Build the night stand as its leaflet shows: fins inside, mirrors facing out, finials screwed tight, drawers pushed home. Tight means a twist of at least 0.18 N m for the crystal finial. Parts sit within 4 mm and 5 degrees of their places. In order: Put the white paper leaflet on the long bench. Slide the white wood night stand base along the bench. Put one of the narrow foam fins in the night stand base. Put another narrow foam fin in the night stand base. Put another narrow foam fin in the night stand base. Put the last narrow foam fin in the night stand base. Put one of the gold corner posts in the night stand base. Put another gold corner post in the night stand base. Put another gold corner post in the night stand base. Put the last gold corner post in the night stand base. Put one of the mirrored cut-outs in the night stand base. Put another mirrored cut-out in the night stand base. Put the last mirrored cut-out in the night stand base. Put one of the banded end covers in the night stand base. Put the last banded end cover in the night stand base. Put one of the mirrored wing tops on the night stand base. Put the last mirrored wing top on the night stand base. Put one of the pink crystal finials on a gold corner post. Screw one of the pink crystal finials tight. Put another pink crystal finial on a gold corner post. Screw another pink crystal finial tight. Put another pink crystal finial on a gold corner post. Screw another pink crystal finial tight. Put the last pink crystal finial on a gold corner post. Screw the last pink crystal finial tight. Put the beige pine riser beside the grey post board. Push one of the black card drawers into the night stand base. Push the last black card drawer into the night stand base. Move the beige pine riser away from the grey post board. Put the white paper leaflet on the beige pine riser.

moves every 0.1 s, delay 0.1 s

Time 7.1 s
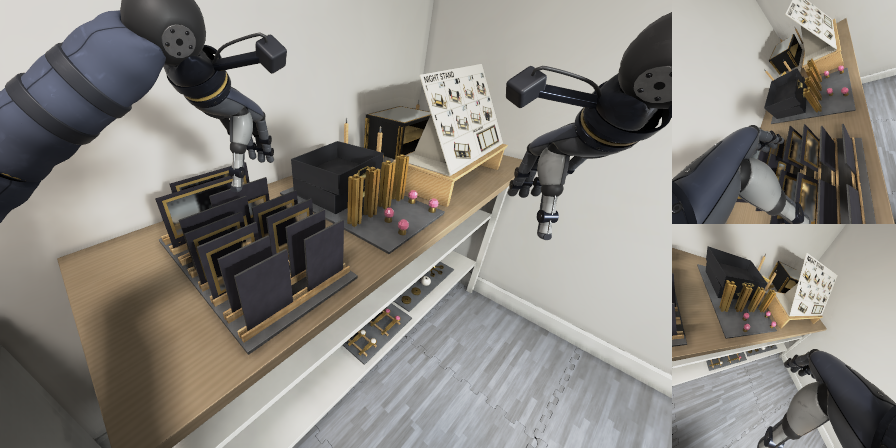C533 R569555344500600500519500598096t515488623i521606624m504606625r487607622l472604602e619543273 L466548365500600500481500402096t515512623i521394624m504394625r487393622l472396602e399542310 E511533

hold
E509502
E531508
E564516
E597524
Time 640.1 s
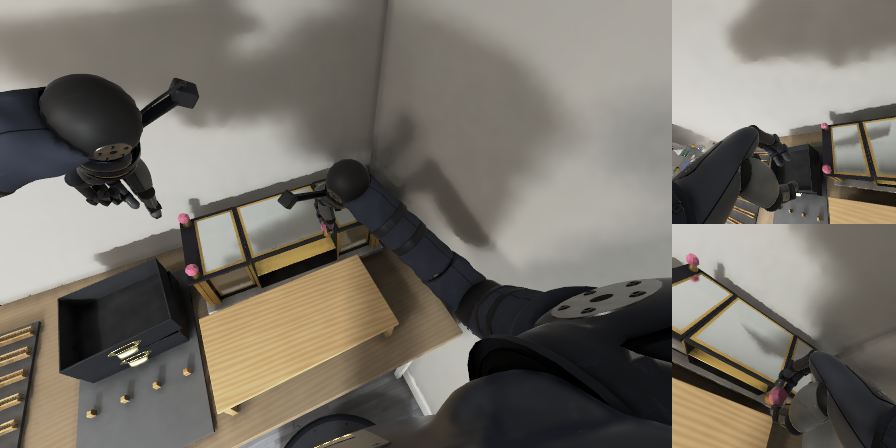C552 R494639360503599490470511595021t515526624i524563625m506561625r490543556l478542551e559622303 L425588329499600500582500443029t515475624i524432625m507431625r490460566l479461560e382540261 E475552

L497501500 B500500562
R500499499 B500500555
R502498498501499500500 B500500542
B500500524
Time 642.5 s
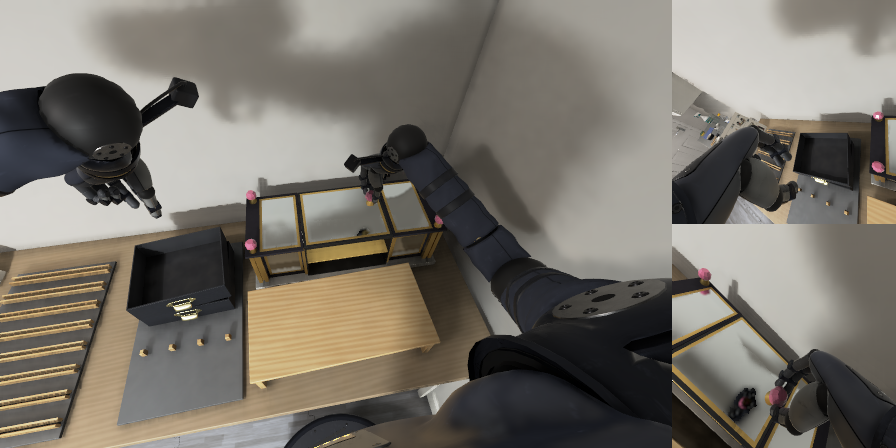C552 R527640388504599490466511593021t515526624i524563625m506561625r490543556l478542551e579611309 L426588329500600500582500443029t515475624i524432625m507431625r490460566l479461560e384540264 E475552

R547503542500499500500
R547503542501498500500
R547504541501498500500
R545507540
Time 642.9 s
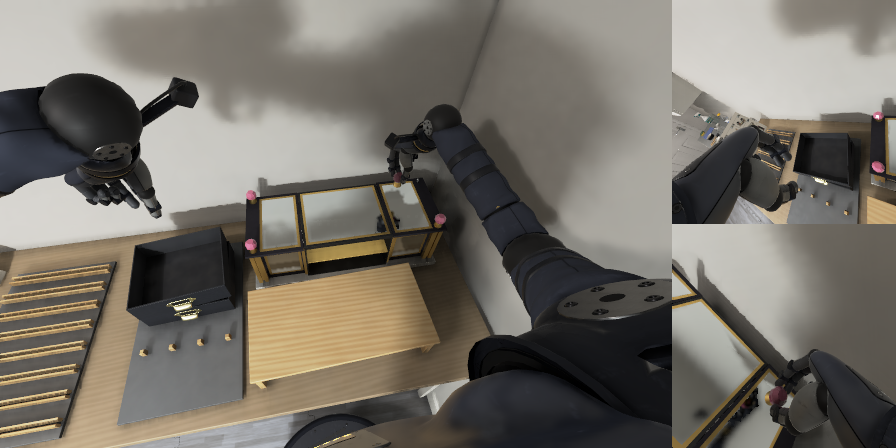C552 R547641406504599490464511593021t515526624i524563625m506561625r490543556l478542551e580603316 L426588329500600500582500443029t515475624i524432625m507431625r490460566l479461560e384540264 E475552

R538513534501499500500
R529520526
R516523514501499499500
R505521505
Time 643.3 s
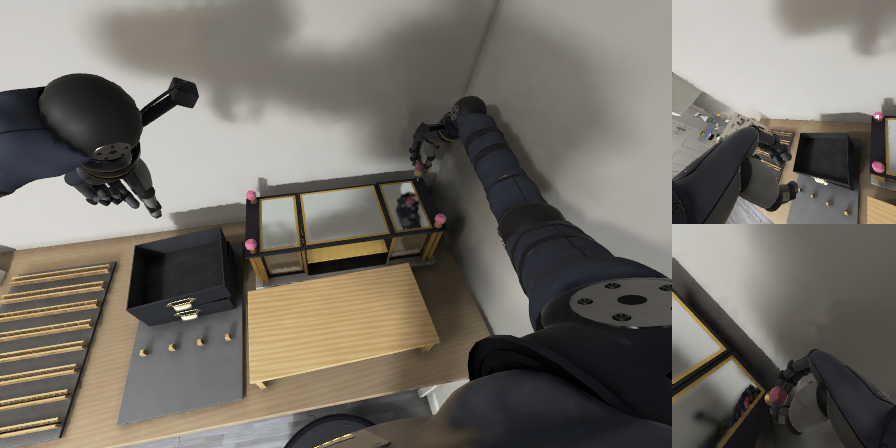C552 R562648420503599490462510592021t515526624i524563625m506561625r490543556l478542551e576596324 L426589329500600500582500443029t515475624i524432625m507431625r490460566l479461560e384540264 E475552

R499513500
Rt502514497
hold
hold
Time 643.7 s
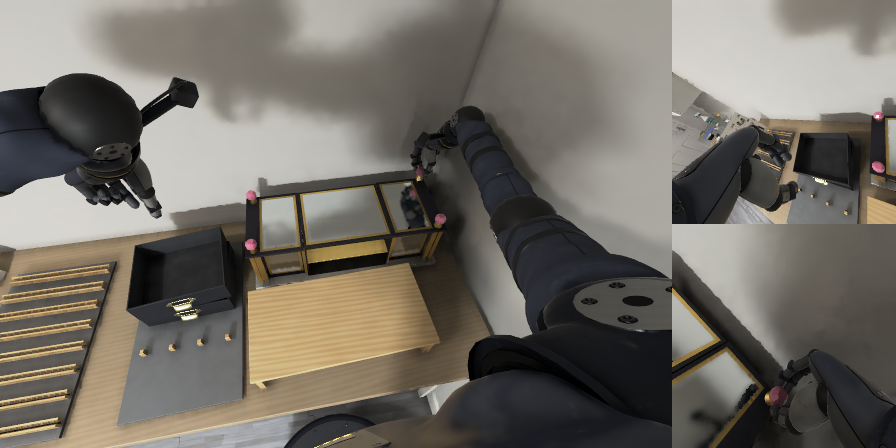C552 R563652420504599491462510592021t515526624i524563625m506561625r490543556l478542551e575596325 L426588329500600500582500443029t515475624i524432625m507431625r490460566l479461560e384540264 E475552

hold
hold
R499500499
hold
hold
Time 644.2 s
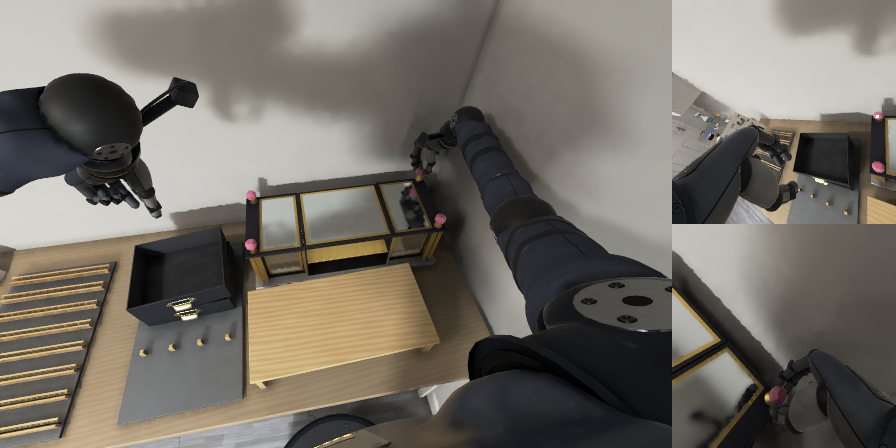C552 R563652420504599491462510592021t515526624i524563625m506561625r490543556l478542551e575596324 L426589329500600500582500443029t515475624i524432625m507431625r490460566l479461560e384540264 E475552

hold
R500501501502500500500
R500503503503500501500
R500505502
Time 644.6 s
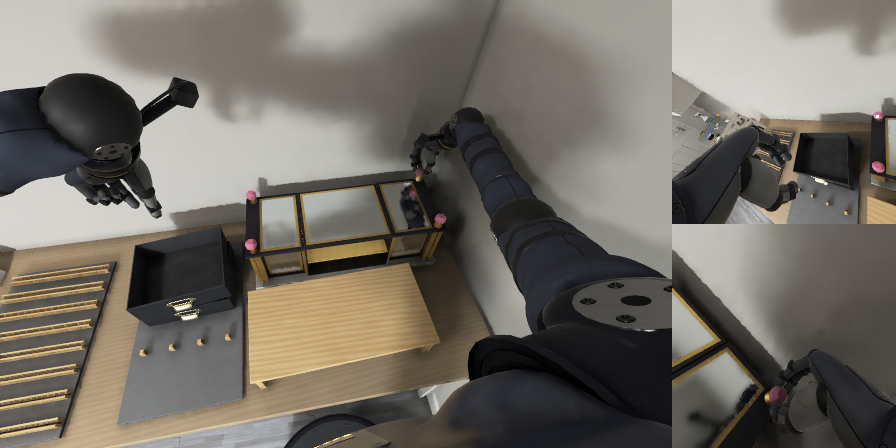C552 R563653421504600493462508592021t515526624i524563625m506561625r490543556l478542551e575597324 L426589329500600500582500443029t515475624i524432625m507431625r490460566l479461560e384540264 E475552

R500506501501500500500
R500507500
R500507499
hold
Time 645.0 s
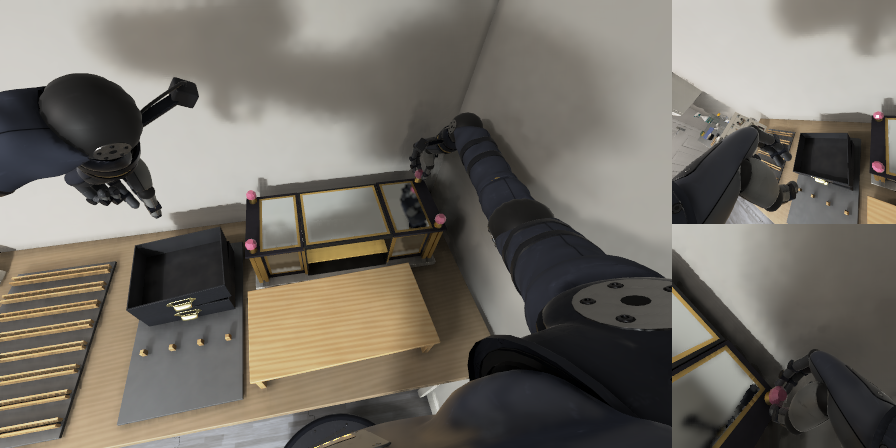C552 R563656421504600494462507592021t516526624i524563625m506561625r490543556l478542551e574597324 L426589329500600500582500443029t515475624i524432625m507431625r490460566l479461560e384540264 E475552

R500502500500502500500
R500502500500509500500t501513496i498492497
R500501500500517500500
R500502499500530500500e493516490
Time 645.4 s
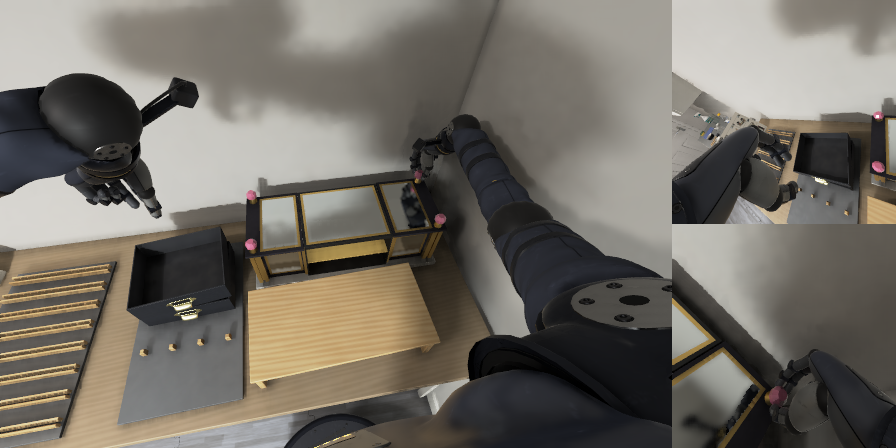C552 R563656421503600494474507596021t515526624i523563625m506561625r490543556l478542551e574599323 L426588329500600500582500443029t515475624i524432625m507431625r490460566l479461560e384540264 E475552

R501502499500541500500
R501501498500547500500
R501501498500548500500
R501501499500548500500
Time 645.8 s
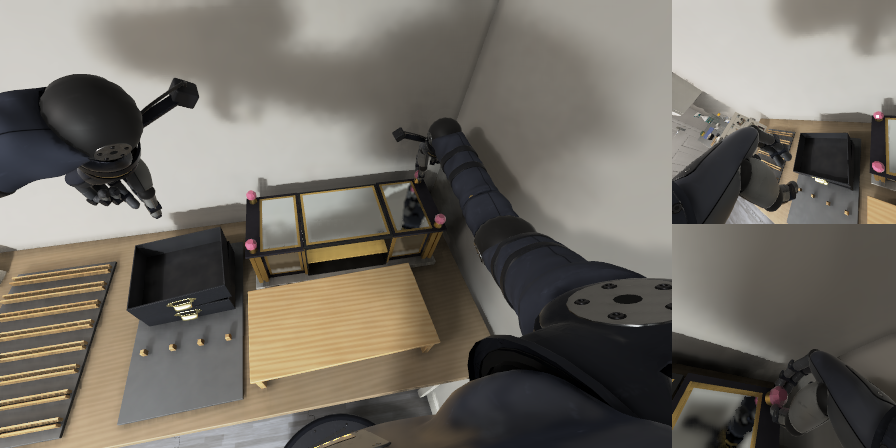C552 R563656421497600494537507593021t515526624i523563625m506561625r490543556l478542551e567604321 L426589329500600500582500443029t515475624i524432625m507431625r490460566l479461560e384540264 E475552

R500501499500546499500
R500501499500536499500
R500501499499524499500
R500501499499512500500
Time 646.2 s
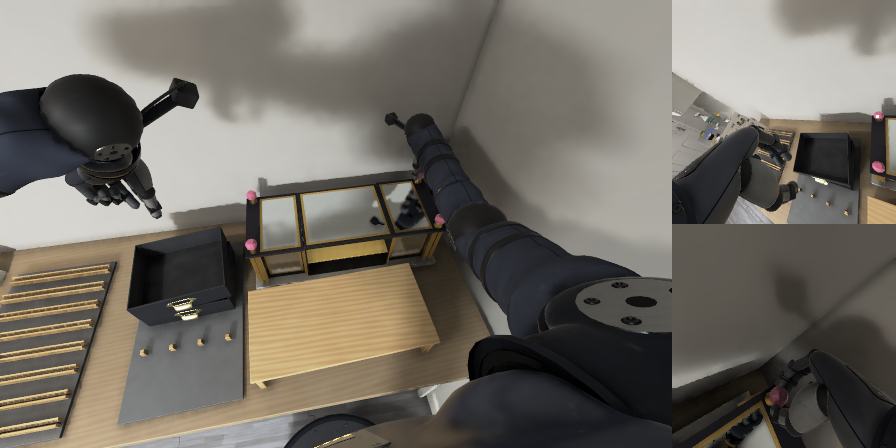C552 R563656421495600496579507561021t514526624i523563625m506561625r490543556l478542551e557600327 L426589329500600500582500443029t515475624i524432625m507431625r490460566l479461560e384540264 E475552

hold
hold
hold
R499501499499500501500t501510498i499494499m500495498
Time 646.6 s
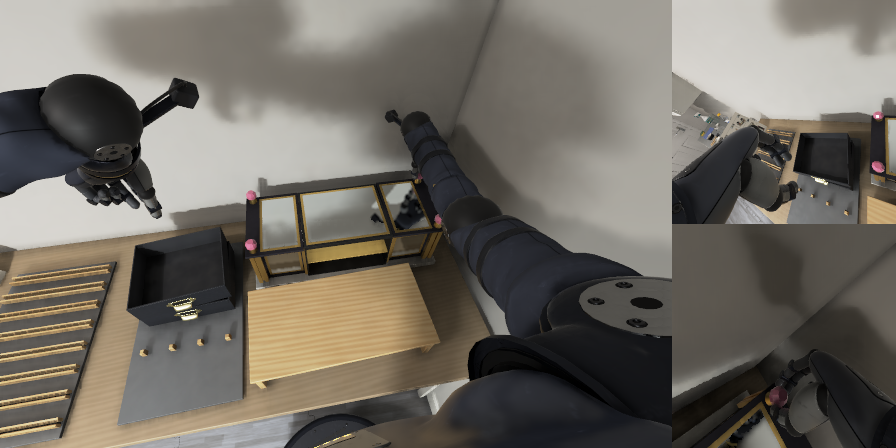C552 R563656420495600496581507559021t515526624i523563625m506561625r490543556l478542551e556599328 L426589329500600500582500443029t515475624i524432625m507431625r490460566l479461560e384540264 E475552

R498501500498498503500t500503499i500498499m500498499
R498501500499491503500t500499500i500501500m500501500
R498501499499483502500t500498500i500502500m500502500
R498501499499470501500t500497500i500503500m500503500
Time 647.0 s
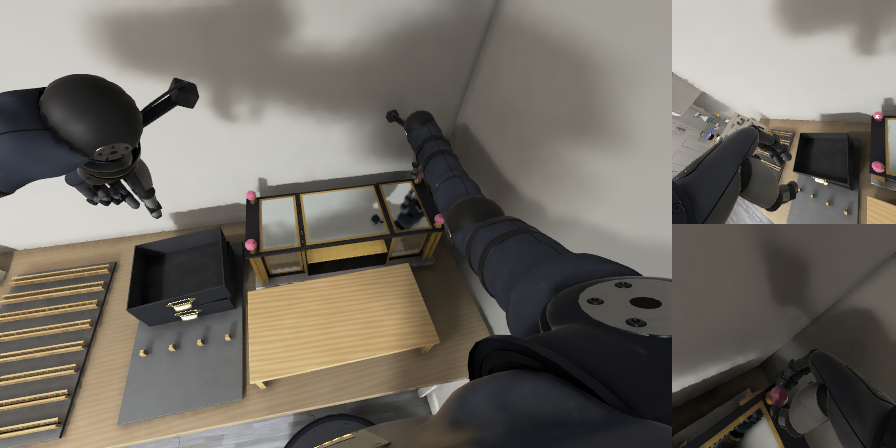C552 R563656420492599493573510568025t515525624i523565625m506563625r490543556l478542551e558600326 L426589329500600500582500443029t515475624i524432625m507431625r490460566l479461560e384540264 E475552

R498501500500458500500t500495500i500503500m500504500
R499500500501453500500t500497501i500505500m500509500r500498504l500499501
R499499500500453501500i500505500m501509500r500499503l500498505
R500499500500453501500r500498507l500499504
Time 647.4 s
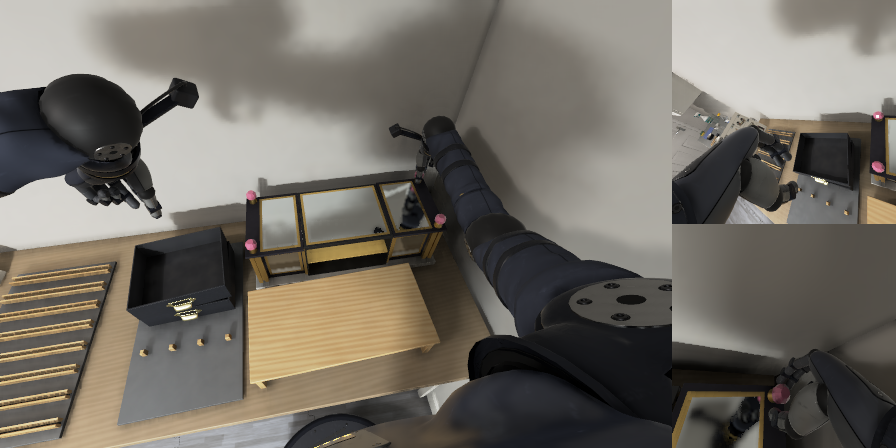C552 R562657420499599489516511598036t514521624i523571625m506573625r490542559l478540553e568603322 L426589329500600500582500443029t515475624i524432625m507431625r490460566l479461560e384540264 E475552

R501499501501455501500t501505500i500495500m500495500r500498508l501499507
R501499501501465501500t501507500i500489500m500488500
R500498501501477501500t500506500i500492500m500488500
R500499500500489500500t500505500i500494500m500494500
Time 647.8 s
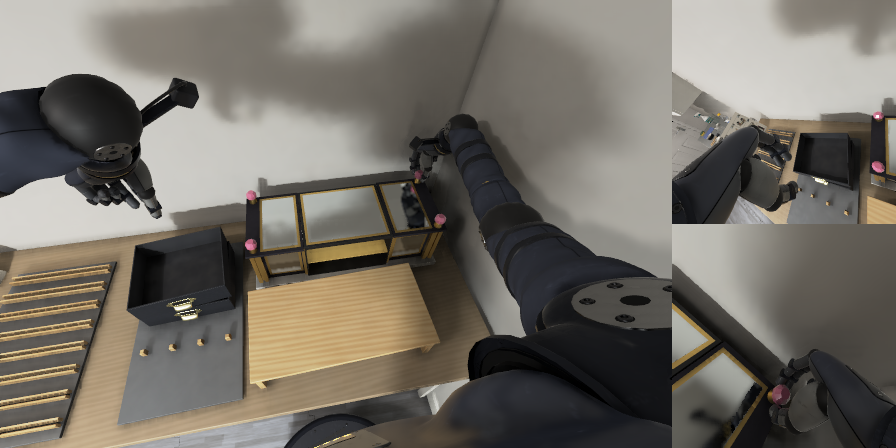C552 R562657420503599490465510593024t515527625i524565626m506565626r490540566l479539560e571598324 L426589329500600500582500443029t515475624i524432625m507431625r490460566l479461560e384540264 E475552

R501499499500498500500t500501499i500498499m500498499
R501499499500508500500t500512497i499493498m500494497r500501498l500500499
R501500499500517500500t501522493i498488496m499489495r500500497l500500497
R500499499500530500500t502525491i498485495m499486494
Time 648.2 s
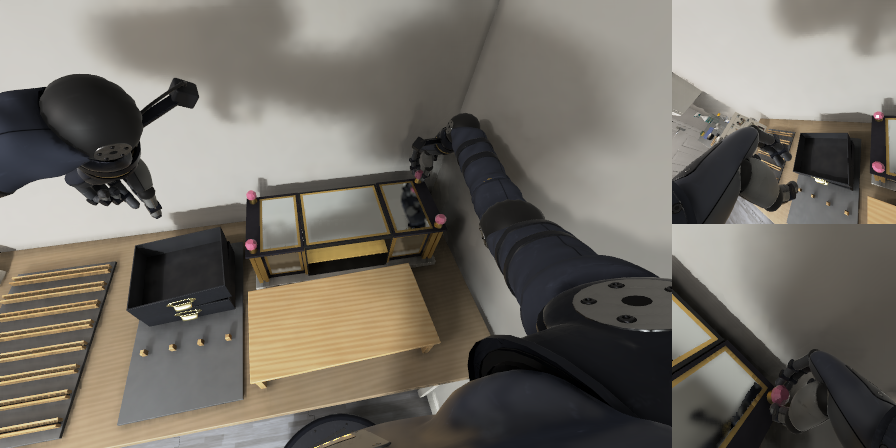C552 R563657420502599490474510596021t515528624i524564626m506565626r490540565l479539559e571599324 L426589329500600499582500443029t515475624i524432625m507431625r490460566l479461560e384540264 E475552

R501499499500541500500i498487495r500500497l501500497
R501499499500546500500t503523492i498486495m500486494r500500497
R500499499500547500500r500500497l501501498
R500499499500547500500t503522493i498487496r500500497l500500498
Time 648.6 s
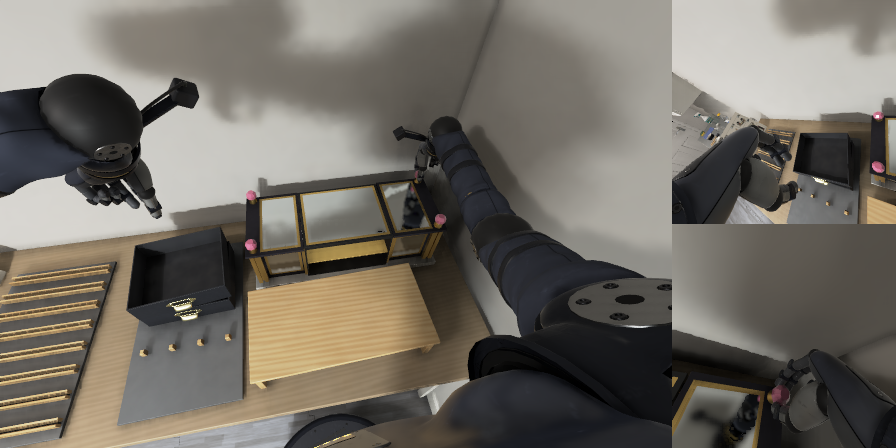C552 R562657420495599491537510592020t515529624i524563625m507565626r491540561l479540555e566604322 L426589329500600499582500443029t515475624i524432625m507431625r490460566l479461560e384540264 E475552

R500499499500545500500t503521493m499487495l500500498
R500499499499535499500t503520493i498488496m499488495r499500497l500500498
R500499499499523499500t503519494i498489497l500501498
R500499499500511500500m500489496r500501498l500501498
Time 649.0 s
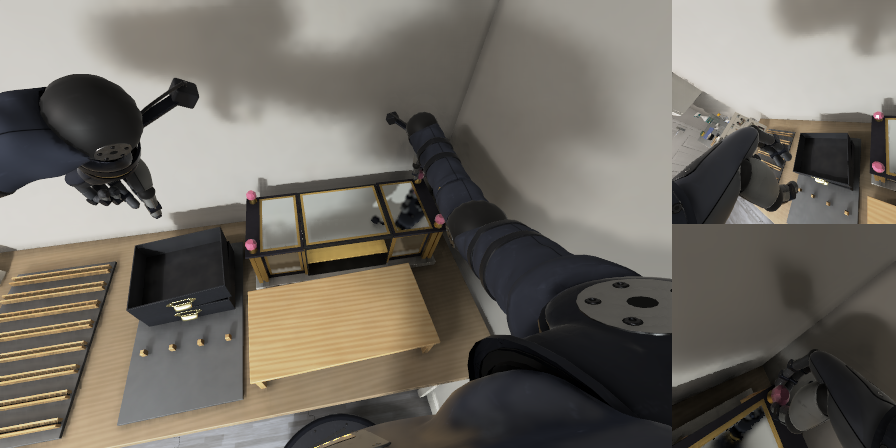C552 R563657420492599494578510562020t515529624i524563625m506564625r490540558l479540553e557599327 L426589329500600500582500443029t515475624i524432625m507431625r490460566l479461560e384540264 E475552

R500499499500504500500t503518495
Ri498490497r500501499l500501499
Rt503517495m499490496r499501499
R499499499t502513497i498493498m499493497
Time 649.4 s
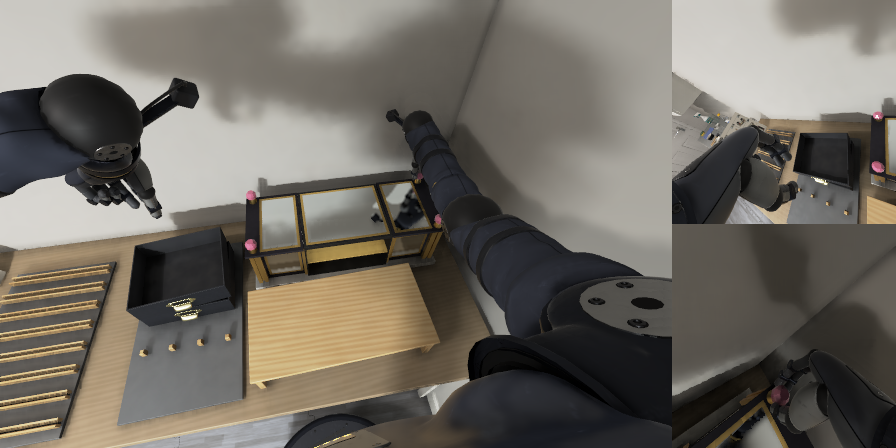C552 R562657420492599494580510559021t515528624i524563626m507564626r490541557l478541551e556599328 L426589329500600500582500443029t515475624i524432625m507431625r490460566l479461560e384540264 E475552

R499498499500499500500t500504499i499498499m500498499r500500501
R500498499500497500500t500499500i500501500m501501500r501499501l500499500
R500498499500491500500t500498500i500502500m501502500
R500498500500483500500t500497500i500502500m500503500
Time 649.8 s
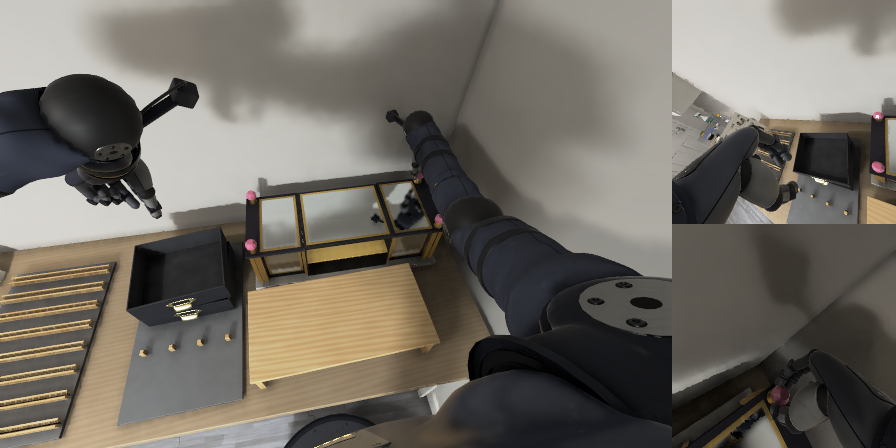C552 R562657420492599493576510564025t515527624i524566626m507567626r491540557l478541551e557600326 L426589329500600499582500443029t515475624i524432625m507431625r490460566l479461560e384540264 E475552

R500499500500471500500t500496500i500503500m500504500
R500500500500460501500t500494500i500507500m500506500r500499502l500500502
R500501500500454501500t500496500i500505500m500504500r499501505l501499505
R500500500500453500500t500498500m499502499r499501505
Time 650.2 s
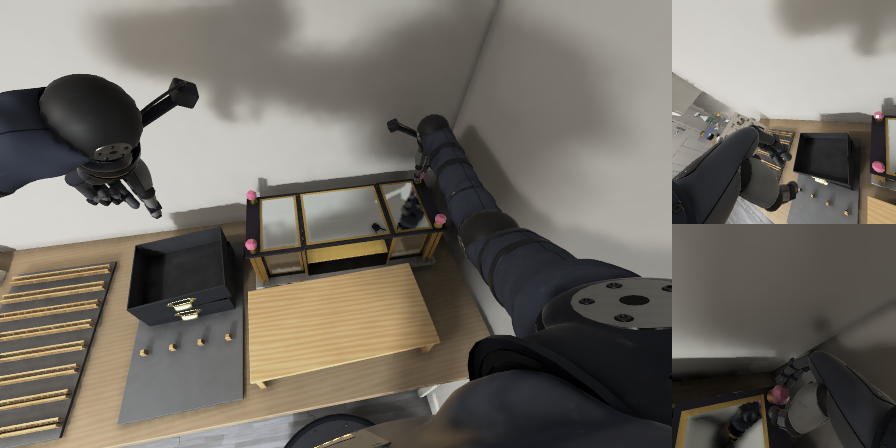C552 R562657420497599490532511594036t515521624i524572626m507572626r491540560l478540554e566604322 L426589329500600500582500443029t515475624i524432625m507431625r490460566l479461560e384540264 E475552

R500500500500453500500r500499503l500500502
R500499500501455501500t500505500i499494500m500494500r500500504l500499504
R500499500501465501500t500511500i499493499m500489500
R500499500501477501500i500493499m500493500
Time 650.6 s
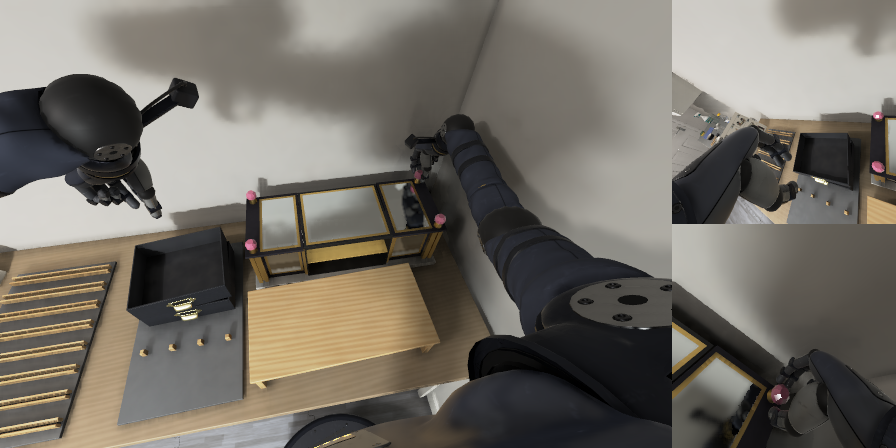C552 R563656420503599490471510595027t515526624i524567626m506567626r490540565l478539559e571599324 L426589329500600500582500443029t515475624i524432625m507431625r490460566l479461560e384540264 E475552

Rt500504500i500494500m500499500r500500501
R500500499500499500500t500505498i500497499m500496498
R500500499500508500500t501516494i499492497m500490496r500500498l501501498
R500500500500517500500t501519494i498491497m499489496r500500497
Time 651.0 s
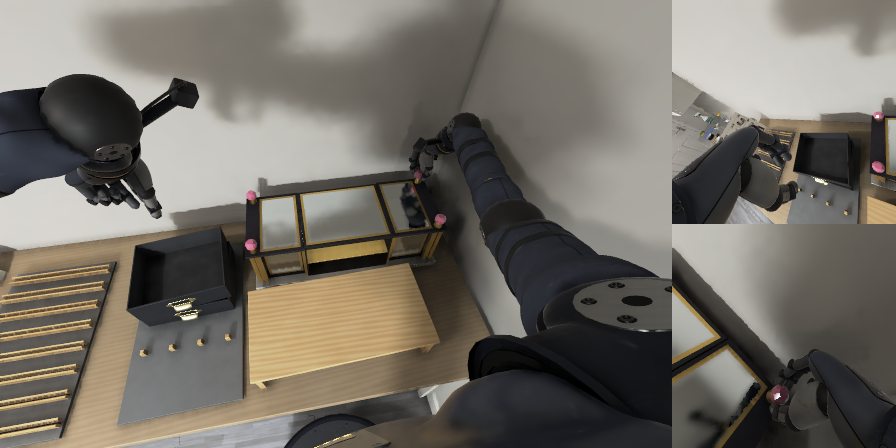C552 R563656420504599491465510593023t516528624i524566626m506566626r490540566l478539559e571598325 L426589329500600500582500443029t515475624i524432625m507431625r490460566l479461560e384540264 E475552

R500499500499530500500r500500497l501501497
R500499500499540500500t502519494i498491498m499490496r500500497
R500499500500545500500i499491497m500490496r500500497l500500498
R500499500500547500500t502518494r500500497l500500498
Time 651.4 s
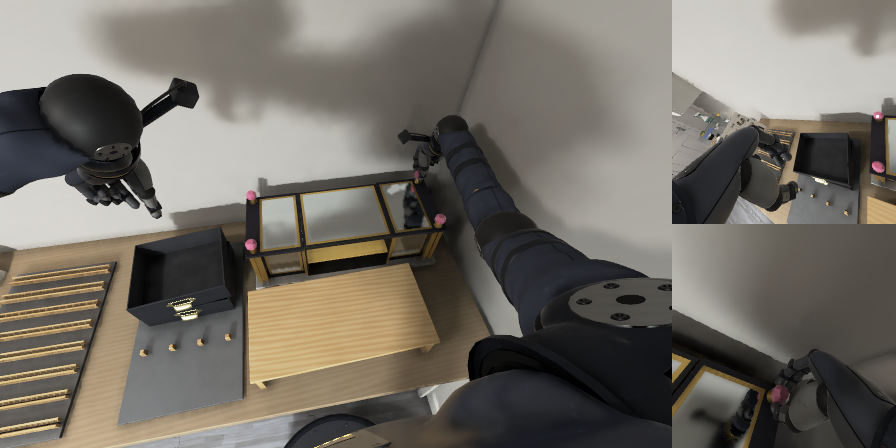C552 R562657420498599489519511597020t515530624i524565625m505565625r490540561l479540556e568603322 L426589329500600500582500443029t515475624i524432625m507431625r490460566l479461560e384540264 E475552

R500499500500547500500t502520493i498490497m500489496r500500497l500500498
R500499500500545500500t503523492i498489497m500488495l500501498
R500499500500535499500t503525491m500487495r500501497l500501498
R500499500500523499500m500488495l500501498
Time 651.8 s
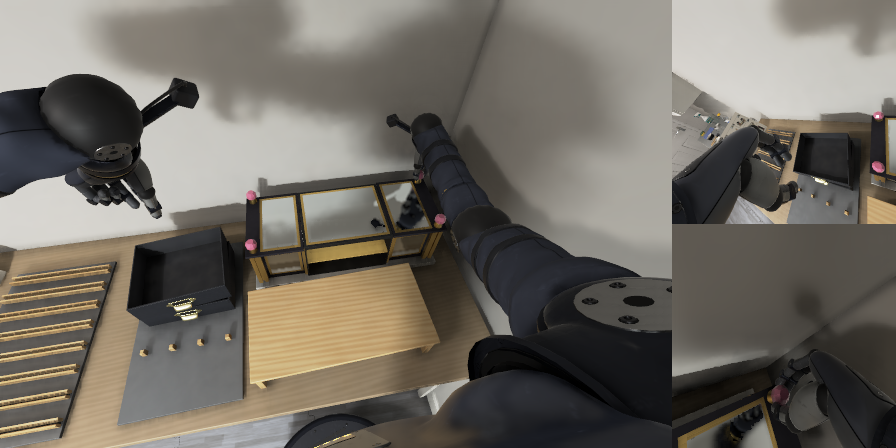C552 R563657420492599493573510568020t514529624i524564625m506564625r490541558l479541553e558601326 L426589329500600500582500443029t515475624i524432625m507431625r490460566l479461560e384540264 E475552

R500499500500512500500t504524491l500501498
Rt504523492r499501499
hold
Rt504521493i498491497m500489496r500501499
